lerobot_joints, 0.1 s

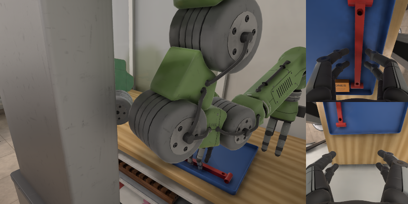R joints 18 -32 96 53 72 -161 53, 430 -309 174, 0 0 -100, 100 1 0, 102, tips 18 -59 147, 18 59 147, -18 59 147, -18 -59 147. L joints -46 -18 67 52 44 -125 91, 361 -93 25, 0 0 -100, -100 -1 0, 38, tips 19 27 147, 18 -27 147, -18 -27 147, -18 27 146. Torso joints 734. Base. Camera -249 -336 508, 73 58 -36, 63 -78 3
{"right_j1.pos": 17.7, "right_j2.pos": -32.1, "right_j3.pos": 96.3, "right_j4.pos": 53.2, "right_j5.pos": 71.7, "right_j6.pos": -161.2, "right_j7.pos": 53.3, "right_grip.pos": 81, "right_thumb_x.pos": 18.2, "right_thumb_y.pos": -59.2, "right_thumb_z.pos": 146.8, "right_index_x.pos": 18.4, "right_index_y.pos": 59.0, "right_index_z.pos": 146.8, "right_middle_x.pos": -18.4, "right_middle_y.pos": 59.0, "right_middle_z.pos": 147.2, "right_ring_x.pos": -18.4, "right_ring_y.pos": -59.0, "right_ring_z.pos": 146.9, "left_j1.pos": -46.1, "left_j2.pos": -18.4, "left_j3.pos": 67.2, "left_j4.pos": 51.7, "left_j5.pos": 44.2, "left_j6.pos": -125.5, "left_j7.pos": 90.5, "left_grip.pos": 30, "left_thumb_x.pos": 18.7, "left_thumb_y.pos": 27.1, "left_thumb_z.pos": 147.1, "left_index_x.pos": 18.4, "left_index_y.pos": -27.0, "left_index_z.pos": 146.7, "left_middle_x.pos": -18.4, "left_middle_y.pos": -27.0, "left_middle_z.pos": 146.6, "left_ring_x.pos": -18.4, "left_ring_y.pos": 26.8, "left_ring_z.pos": 146.5, "t1.pos": 733.7, "forward.pos": 0.0, "left.pos": 0.0, "turn_left.pos": 0.0}

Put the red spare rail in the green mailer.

{"right_j1.pos": 17.7, "right_j2.pos": -32.1, "right_j3.pos": 96.4, "right_j4.pos": 53.3, "right_j5.pos": 71.7, "right_j6.pos": -161.2, "right_j7.pos": 53.4, "right_grip.pos": 81, "right_thumb_x.pos": 18.2, "right_thumb_y.pos": -59.4, "right_thumb_z.pos": 146.8, "right_index_x.pos": 18.4, "right_index_y.pos": 59.4, "right_index_z.pos": 146.8, "right_middle_x.pos": -18.4, "right_middle_y.pos": 59.4, "right_middle_z.pos": 147.1, "right_ring_x.pos": -18.4, "right_ring_y.pos": -59.4, "right_ring_z.pos": 146.8, "left_j1.pos": -46.1, "left_j2.pos": -18.3, "left_j3.pos": 66.2, "left_j4.pos": 52.0, "left_j5.pos": 43.2, "left_j6.pos": -124.0, "left_j7.pos": 89.7, "left_grip.pos": 30, "left_thumb_x.pos": 18.7, "left_thumb_y.pos": 26.7, "left_thumb_z.pos": 146.8, "left_index_x.pos": 18.4, "left_index_y.pos": -27.3, "left_index_z.pos": 146.8, "left_middle_x.pos": -18.4, "left_middle_y.pos": -27.3, "left_middle_z.pos": 146.7, "left_ring_x.pos": -18.4, "left_ring_y.pos": 27.1, "left_ring_z.pos": 146.6, "t1.pos": 733.8, "forward.pos": -0.1, "left.pos": 0.0, "turn_left.pos": 0.0}
